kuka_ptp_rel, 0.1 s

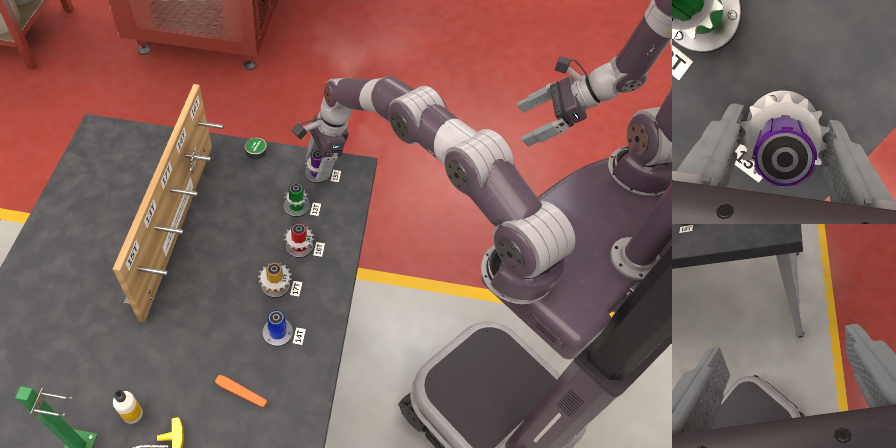R joints 27 -7 37 143 99 44 12, 312 -144 215, 49 52 -70, 72 -69 -2, 94. L joints -5 72 13 41 161 -52 87, 624 199 32, 6 25 -97, 94 -34 -3, 63. Torso joints 784. Base. Camera -171 842 1252, 43 -38 -82, -64 -77 3

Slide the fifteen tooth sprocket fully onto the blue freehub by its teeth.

L: PTP_REL {A1 0.00, A2 0.13, A3 -0.11, A4 -0.11, A5 0.03, A6 -0.13, A7 -0.05}
L: GRIP(53.3)
